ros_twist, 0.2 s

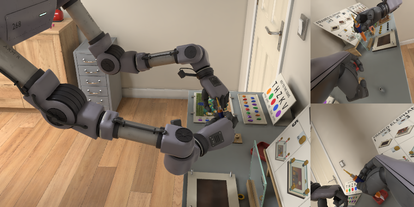R 641 73 192, -1 98 -19, 91 8 40, 8, tips 15 34 124, 21 58 125, 5 57 125, -12 43 56, -28 40 51. L 597 229 104, 7 -7 -99, -74 66 -10, 12, tips 15 -28 108, 23 -66 110, 5 -43 74, -11 -40 66, -27 -37 59. Base. Camera 703 -782 712, -27 83 -49, 96 29 -3

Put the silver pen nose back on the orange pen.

right_twist: {linear: {x: 0.000, y: 0.000, z: 0.000}, angular: {x: 0.00, y: 0.00, z: 0.00}}
right_gripper: {position: 0.000}
right_thumb: {thumb_x: 0.000, thumb_y: 0.000, thumb_z: 0.000}
right_index: {index_x: 0.000, index_y: 0.000, index_z: 0.000}
right_middle: {middle_x: 0.000, middle_y: 0.000, middle_z: 0.000}
right_ring: {ring_x: 0.000, ring_y: 0.000, ring_z: 0.000}
right_little: {little_x: 0.000, little_y: 0.000, little_z: 0.000}
left_twist: {linear: {x: -0.050, y: 0.009, z: -0.213}, angular: {x: 0.20, y: 0.26, z: 0.09}}
left_gripper: {position: 0.012}
left_thumb: {thumb_x: 0.000, thumb_y: 0.000, thumb_z: 0.000}
left_index: {index_x: 0.000, index_y: 0.000, index_z: 0.000}
left_middle: {middle_x: 0.000, middle_y: 0.000, middle_z: 0.000}
left_ring: {ring_x: 0.000, ring_y: 0.000, ring_z: 0.000}
left_little: {little_x: 0.000, little_y: 0.000, little_z: 0.000}
cmd_vel: {linear: {x: 0.000, y: 0.000}, angular: {z: 0.00}}
